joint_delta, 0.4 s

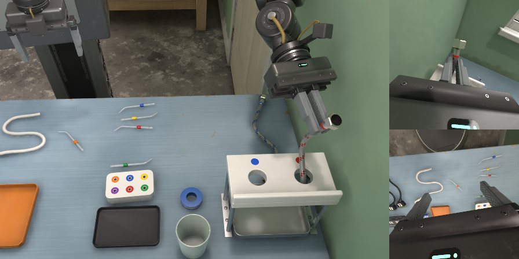R joints 131 -6 -88 114 -68 36 -142, 311 58 229, 0 0 -100, 0 100 0, 110. L joints -28 123 9 102 -3 -21 -51, 674 536 289, 95 7 -30, 9 -99 7, 9. Torso joints 599. Camera 1006 260 741, -62 12 -77, 18 98 0

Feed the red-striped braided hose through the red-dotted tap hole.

L406509525453557494490491
